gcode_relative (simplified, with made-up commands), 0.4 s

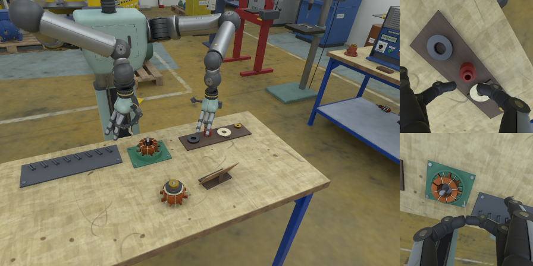R 486 -45 159, -2 -1 -100, 35 -94 0, 0, tips 0 -10 128, 23 78 145, 0 5 130, -23 86 142. L 473 334 76, 1 0 -100, -71 71 -1, 34, tips 0 27 129, 23 -103 129, 0 -25 131, -23 -103 129. Base. Camera 1402 -196 771, -73 38 -57, 43 90 5

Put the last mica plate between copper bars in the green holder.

T1 G91 G1 X14.6 Y81.8 Z-3.4 A0.6 B0.2 C36.6 S0.0
T2 G91 G1 X0.0 Y0.3 Z-0.1 A0.0 B0.0 C0.0 S33.6
